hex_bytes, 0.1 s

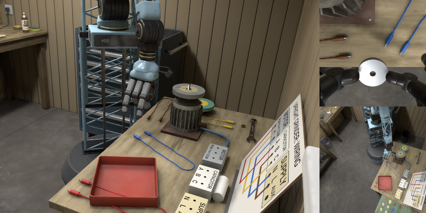R -32 469 1086, -3 100 -3, -40 -4 -92, 43, tips 0 -34 159, 30 94 177, 0 32 161, -30 95 177. Base. Camera 575, 3 40 91, 100 -7 0

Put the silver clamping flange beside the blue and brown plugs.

8047F68B57E37FB8D1D0A800800800800800800800800800800800800800800800
